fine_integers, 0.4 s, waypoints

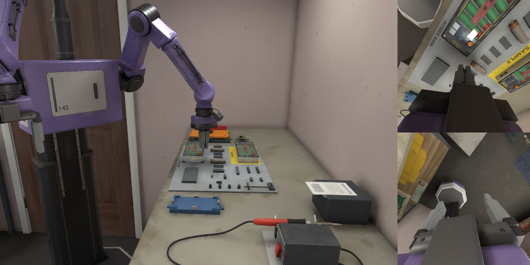R 415 -280 229, 0 0 -100, 0 -100 0, 94. L 400 361 88, 0 -1 -100, 33 94 -1, 5. Base. Camera 1125 -410 439, -67 69 -27, 72 70 -1
41506,-27993,22927,31412,0,-1,9400,40050,36124,8815,-5211,-30976,117,549,0,0,0

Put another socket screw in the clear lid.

41515,-27997,22912,31415,0,1,9400,37554,37183,6433,-278,-31390,40,0,0,-3,1
